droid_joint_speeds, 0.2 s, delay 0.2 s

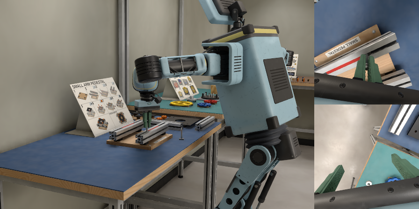R joints 129 96 -106 132 -88 95 -101, 302 -426 213, 0 0 -100, 68 74 0, 110. L joints 107 72 -106 127 78 -76 29, 358 328 103, 0 0 -100, 47 88 0, 7. Torso joints 466. Base. Camera -766 1760 525, 59 -79 -17, -80 -60 1

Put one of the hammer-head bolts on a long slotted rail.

[0.00, 0.00, 0.00, 0.01, 0.00, 0.00, 0.01, 0.00, 0.00, 0.00, 0.00, 0.00, 0.00, -0.01, 0.00, 0.83, 0.000, 0.000, 0.000, 0.00]
